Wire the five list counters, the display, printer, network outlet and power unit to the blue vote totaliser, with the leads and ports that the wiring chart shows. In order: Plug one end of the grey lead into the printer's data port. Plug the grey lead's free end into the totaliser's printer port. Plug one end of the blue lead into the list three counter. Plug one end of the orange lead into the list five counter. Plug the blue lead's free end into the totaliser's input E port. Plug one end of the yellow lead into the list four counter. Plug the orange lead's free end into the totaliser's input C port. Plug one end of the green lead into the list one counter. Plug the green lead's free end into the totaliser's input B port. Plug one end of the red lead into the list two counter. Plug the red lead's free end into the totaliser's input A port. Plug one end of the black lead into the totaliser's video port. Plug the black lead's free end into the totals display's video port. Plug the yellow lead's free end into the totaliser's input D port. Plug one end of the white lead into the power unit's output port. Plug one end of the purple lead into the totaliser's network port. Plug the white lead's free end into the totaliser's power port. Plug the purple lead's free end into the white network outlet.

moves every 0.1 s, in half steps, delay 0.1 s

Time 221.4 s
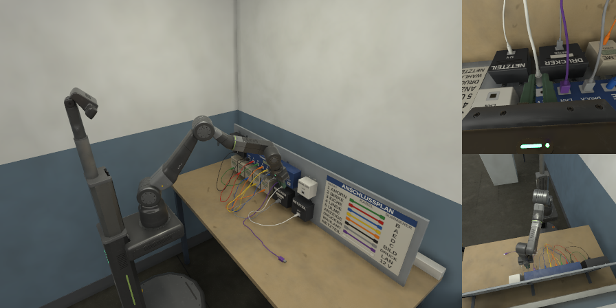C527 R570712564533592521446500584010e467619553

hold
hold
R504498506
R513498511499500502500
R516498515
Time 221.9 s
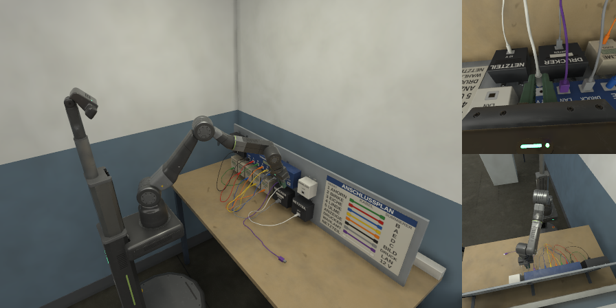C527 R571713565532592521446500584010e467619554

R518498516
R514498514
R515498512
R516498513
R518498514
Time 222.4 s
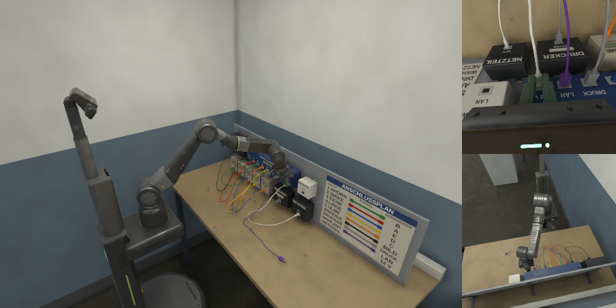C527 R575713568530593520446499584010e471624556

R516498513
hold
hold
R501498503
R494498498
R493498497
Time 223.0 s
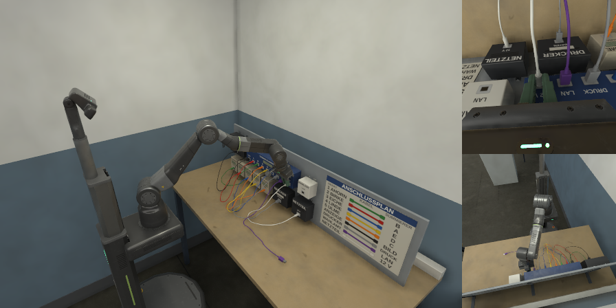C527 R576712569530593520446500584010e472624556

hold
hold
R494498500500500500519
hold
hold
hold
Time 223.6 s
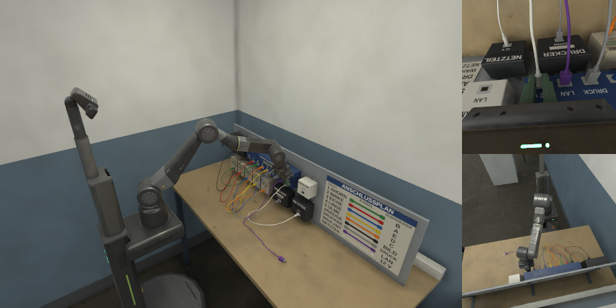C527 R576713569532592521447500585010e470623556

R494498498
hold
R494488498
R488472493
R475460477500504500500
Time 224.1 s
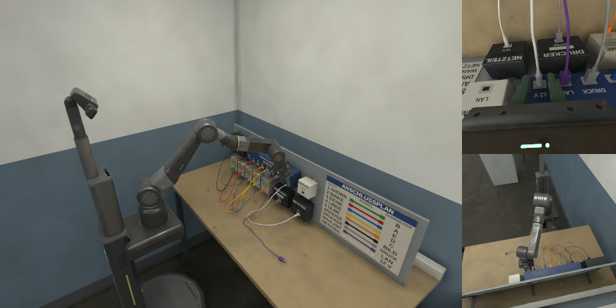C527 R575711568532593520446500584029e470622555

R462458455500512500500
R461478440500522500500
R473512431500530500500
R486538428499536502500
R488544427499536502500
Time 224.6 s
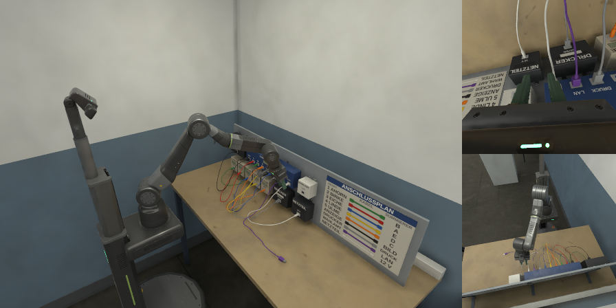C527 R567708553535593514464499593029e462615550

R486542426500536500500
R484540425498538499500
R484542425498538499500
R486542428500536500500
R486542426500536500500
